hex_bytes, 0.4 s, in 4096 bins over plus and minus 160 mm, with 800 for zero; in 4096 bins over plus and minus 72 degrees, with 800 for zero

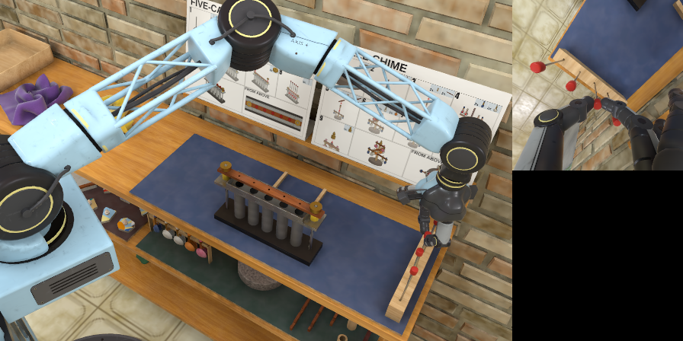R 405 890 716, 1 100 4, -8 -4 100, 9, tips 0 -18 175, 30 119 161, 0 14 178, -30 116 164. Camera 1078, 1 70 72, 100 -1 0

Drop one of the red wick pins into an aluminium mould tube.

7F780F6AB800800800FFF8008117FB80078584F8007E97F88007B3836
